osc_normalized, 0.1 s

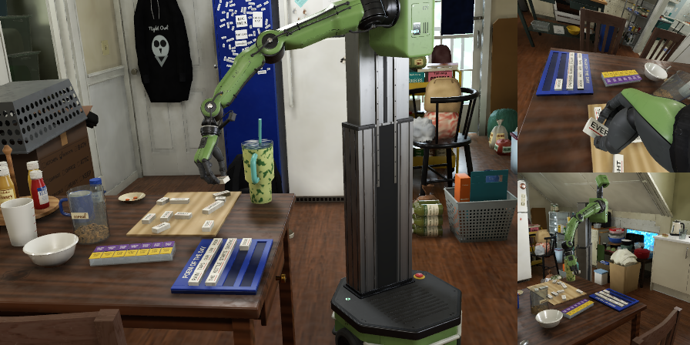R 34 -727 150, 13 30 -94, 41 -88 -23, 21, tips 15 27 124, 24 64 125, 6 64 125, -10 43 56. Base. Camera 1636 -1286 653, -88 38 -28, 42 91 -7

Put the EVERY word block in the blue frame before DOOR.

[-0.002, 0.001, 0.000, 0.000, 0.000, 0.000, 0.86, 0.000, 0.000, 0.000, 0.000, 0.000, 0.000, 0.000, 0.000, 0.000, 0.000, 0.000, 0.000, 0.152, -0.002, -0.048]
